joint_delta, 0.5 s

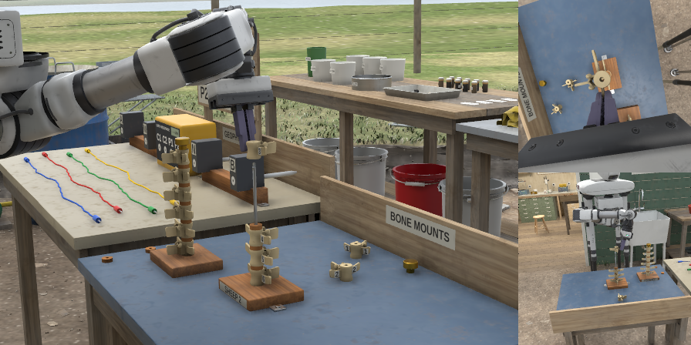R joints 58 107 -80 116 103 -106 -25, 654 -38 276, -3 -28 -96, -99 11 0, 3. Torso joints 657. Base. Camera -126 -1349 546, 51 83 -21, 85 -53 -3

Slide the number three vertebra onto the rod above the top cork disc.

R514495500511496500496497 B500500500
